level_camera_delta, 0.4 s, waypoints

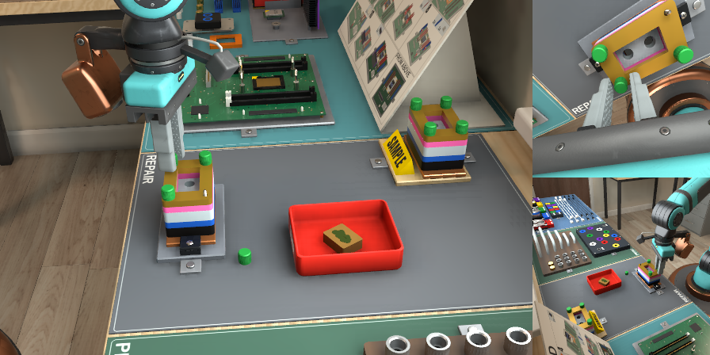R -131 425 709, 0 100 0, -22 0 -98, 22. Camera 506, -2 55 84, 100 3 0

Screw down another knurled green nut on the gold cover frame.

R500499500500511500500
